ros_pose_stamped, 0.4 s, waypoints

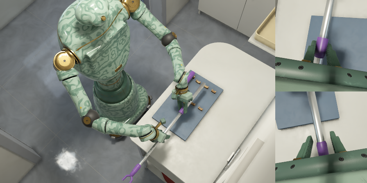R 611 -129 927, 16 46 -87, 98 5 21, 46. L 599 48 927, 41 -39 -83, -90 -4 -42, 27. Base. Camera 947 -492 2503, -35 26 -90, 74 67 -9
right_pose: {position: {x: 0.6108, y: -0.1286, z: 0.9271}, orientation: {x: -0.648, y: -0.718, z: -0.233, w: 0.096}}
right_gripper: {position: 0.0457}
left_pose: {position: {x: 0.5995, y: 0.0476, z: 0.9274}, orientation: {x: -0.660, y: 0.691, z: -0.295, w: 0.012}}
left_gripper: {position: 0.0267}
base: {forward: 0.0000, left: 0.0000, turn_left: 0.000}

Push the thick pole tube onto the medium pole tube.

right_pose: {position: {x: 0.6045, y: -0.0380, z: 0.9309}, orientation: {x: -0.645, y: -0.720, z: -0.236, w: 0.101}}
right_gripper: {position: 0.0344}
left_pose: {position: {x: 0.5992, y: 0.0475, z: 0.9281}, orientation: {x: -0.659, y: 0.690, z: -0.298, w: 0.010}}
left_gripper: {position: 0.0000}
base: {forward: 0.0001, left: 0.0000, turn_left: 0.000}
